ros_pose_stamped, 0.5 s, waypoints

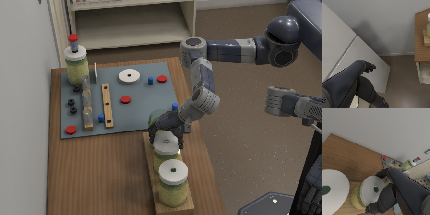R 560 -196 1025, 1 0 -100, 61 -79 0, 83, tips 14 -2 125, 24 96 126, 6 96 125, -10 43 56, -22 42 51. L 355 238 1084, 0 0 -100, -94 -34 0, 96, tips 15 12 123, 21 -106 124, 4 -106 125, -13 -107 122, -28 -104 102. Base. Camera 1147 697 2158, -39 -62 -67, -84 54 0
right_pose: {position: {x: 0.5598, y: -0.1959, z: 1.0251}, orientation: {x: -0.947, y: -0.321, z: -0.005, w: 0.000}}
right_gripper: {position: 0.0831}
right_thumb: {thumb_x: 0.0142, thumb_y: -0.0020, thumb_z: 0.1245}
right_index: {index_x: 0.0244, index_y: 0.0958, index_z: 0.1256}
right_middle: {middle_x: 0.0063, middle_y: 0.0964, middle_z: 0.1250}
right_ring: {ring_x: -0.0099, ring_y: 0.0426, ring_z: 0.0556}
right_little: {little_x: -0.0219, little_y: 0.0418, little_z: 0.0510}
left_pose: {position: {x: 0.3546, y: 0.2375, z: 1.0836}, orientation: {x: 0.818, y: -0.575, z: -0.002, w: 0.001}}
left_gripper: {position: 0.0960}
left_thumb: {thumb_x: 0.0151, thumb_y: 0.0120, thumb_z: 0.1231}
left_index: {index_x: 0.0211, index_y: -0.1057, index_z: 0.1242}
left_middle: {middle_x: 0.0040, middle_y: -0.1062, middle_z: 0.1253}
left_ring: {ring_x: -0.0125, ring_y: -0.1069, ring_z: 0.1215}
left_little: {little_x: -0.0281, little_y: -0.1044, little_z: 0.1022}
base: {forward: 0.0000, left: 0.0000, turn_left: 0.000}

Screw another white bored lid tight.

right_pose: {position: {x: 0.5599, y: -0.1972, z: 1.0263}, orientation: {x: -0.949, y: -0.317, z: -0.001, w: 0.000}}
right_gripper: {position: 0.0923}
right_thumb: {thumb_x: 0.0146, thumb_y: -0.0076, thumb_z: 0.1240}
right_index: {index_x: 0.0249, index_y: 0.0993, index_z: 0.1254}
right_middle: {middle_x: 0.0067, middle_y: 0.1016, middle_z: 0.1250}
right_ring: {ring_x: -0.0101, ring_y: 0.0425, ring_z: 0.0557}
right_little: {little_x: -0.0214, little_y: 0.0413, little_z: 0.0514}
left_pose: {position: {x: 0.3559, y: 0.2373, z: 1.0835}, orientation: {x: 0.818, y: -0.575, z: -0.003, w: 0.001}}
base: {forward: 0.0001, left: 0.0000, turn_left: 0.000}
